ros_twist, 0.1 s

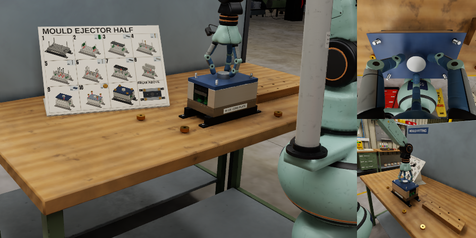R 403 5 1055, 0 1 -100, -50 -86 -1, 54, tips 0 -35 147, 30 17 147, -30 17 147. Base. Camera -540 973 1380, 72 -60 -35, -63 -78 4

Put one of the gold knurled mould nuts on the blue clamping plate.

twist: {linear: {x: -0.001, y: 0.000, z: 0.067}, angular: {x: 0.00, y: 0.00, z: 0.00}}
gripper: {position: 0.054}
thumb: {thumb_x: 0.000, thumb_y: 0.000, thumb_z: 0.000}
index: {index_x: 0.000, index_y: 0.000, index_z: 0.000}
middle: {middle_x: 0.000, middle_y: 0.000, middle_z: 0.000}
cmd_vel: {linear: {x: 0.000, y: 0.000}, angular: {z: 0.00}}
